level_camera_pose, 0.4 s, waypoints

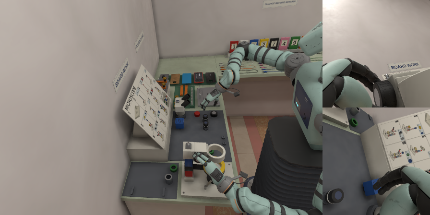R 183 723 888, -11 97 23, -93 -2 -37, 57, tips 13 4 104, 17 74 105, 3 74 105. L 71 663 497, -49 28 82, 47 88 -2, 36, tips 12 -14 104, 18 -62 105, 4 -63 105. Base. Camera 1681, -8 62 78, 99 12 0
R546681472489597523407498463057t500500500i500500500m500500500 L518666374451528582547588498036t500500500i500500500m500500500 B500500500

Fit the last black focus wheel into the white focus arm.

R553695485497594535401501490057t500499500i500501500 L518666374451528582547588498021t504479495i499513497m500507498
